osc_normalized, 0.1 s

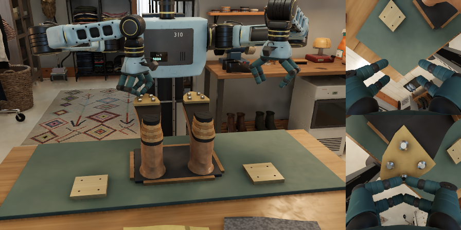R 381 -139 1075, 0 0 -100, 71 -71 0, 4, tips 19 -9 108, 19 11 109, -19 6 107, -19 -5 107. L 468 275 1126, 0 0 -100, -71 -70 0, 54, tips 19 35 118, 19 -35 118, -19 -35 118, -19 35 118. Base. Camera 1311 -145 1383, -92 12 -37, 13 99 0

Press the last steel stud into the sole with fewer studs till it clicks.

[-0.002, 0.000, -0.030, 0.000, 0.000, 0.000, 1.00, 0.000, 0.000, 0.000, 0.000, 0.000, 0.000, 0.000, 0.000, 0.000, 0.000, 0.000, 0.000, -0.004, 0.003, 0.000, 0.000, 0.000, 0.000, 0.03, 0.000, 0.000, 0.000, 0.000, 0.000, 0.000, 0.000, 0.000, 0.000, 0.000, 0.000, 0.000, 0.000, 0.000, 0.000]
